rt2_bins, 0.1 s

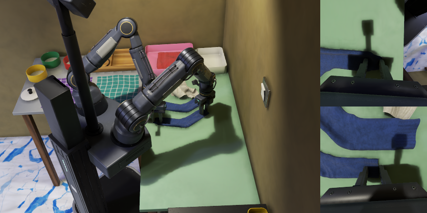R 526 -213 13, -6 0 -100, 100 -3 -6, 30. L 304 -76 14, 3 -5 -100, -55 83 -6, 31. Base. Camera -558 -1117 1368, 48 56 -68, 72 -69 -6

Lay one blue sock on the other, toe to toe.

0 127 128 128 128 128 128 196 128 127 128 127 129 128 191 128 128 128
